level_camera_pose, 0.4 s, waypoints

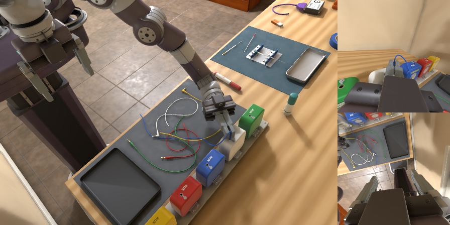R -266 340 389, 0 100 0, -72 0 -69, 94. L 108 599 398, 20 1 -98, -98 1 -20, 5. Camera 720, -9 77 63, 99 12 0
R434585347500600500428500431094 L527650350520501402402501480005

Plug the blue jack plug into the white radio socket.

L527654349521503402402500479000
